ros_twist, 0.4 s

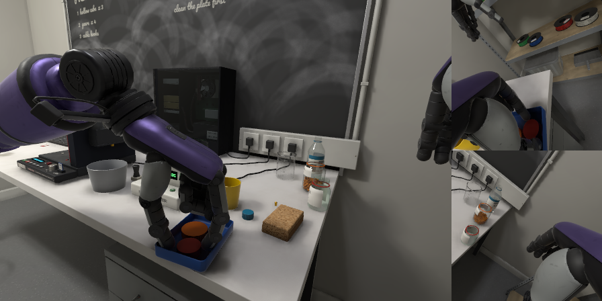R 806 -434 943, 0 0 -100, 100 0 0, 168, tips 26 -18 216, 37 182 218, 7 183 219, -22 184 213, -49 181 180. L 569 -39 773, 0 0 -100, -55 84 0, 28, tips 26 -45 217, 26 -121 219, 12 -78 112, -18 -73 101, -40 -73 91. Camera 270 -289 1045, 84 48 -24, 51 -86 4

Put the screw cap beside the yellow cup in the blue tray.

right_twist: {linear: {x: 0.000, y: 0.000, z: 0.000}, angular: {x: 0.00, y: 0.00, z: 0.00}}
right_gripper: {position: 0.168}
right_thumb: {thumb_x: 0.000, thumb_y: 0.000, thumb_z: 0.000}
right_index: {index_x: 0.000, index_y: 0.000, index_z: 0.000}
right_middle: {middle_x: 0.000, middle_y: 0.000, middle_z: 0.000}
right_ring: {ring_x: 0.000, ring_y: 0.000, ring_z: 0.000}
right_little: {little_x: 0.000, little_y: 0.000, little_z: 0.000}
left_twist: {linear: {x: 0.078, y: -0.015, z: 0.109}, angular: {x: 0.01, y: 0.00, z: 0.15}}
left_gripper: {position: 0.030}
left_thumb: {thumb_x: 0.000, thumb_y: 0.005, thumb_z: 0.000}
left_index: {index_x: 0.000, index_y: 0.000, index_z: 0.000}
left_middle: {middle_x: 0.000, middle_y: 0.003, middle_z: 0.026}
left_ring: {ring_x: 0.000, ring_y: -0.001, ring_z: 0.018}
left_little: {little_x: 0.006, little_y: 0.013, little_z: 0.021}
